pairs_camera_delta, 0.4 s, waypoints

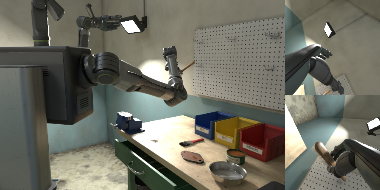R 261 -161 1536, 72 47 52, -53 -13 84, 23, tips 17 36 148, 28 75 149, 8 77 149, -12 51 66, -26 50 60. L -157 -506 1417, 97 -17 15, 17 16 -97, 114, tips 18 13 147, 25 -124 148, 5 -124 149, -15 -125 145, -33 -123 122. Camera 672, -1 -98 -18

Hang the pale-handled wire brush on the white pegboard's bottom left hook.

R: position x=+53 y=+71 z=+33 rotation rx=+10.6 ry=+1.1 rz=-22.7 grip=-15 thumb thumb_x=+1 thumb_y=+35 thumb_z=-14 index index_x=-2 index_y=-16 index_z=-5 middle middle_x=-1 middle_y=-19 middle_z=-8 ring ring_x=+0 ring_y=+0 ring_z=+0 little little_x=+1 little_y=-1 little_z=+1 | L: position x=+0 y=+0 z=+0 rotation rx=+0.0 ry=+0.0 rz=+0.0
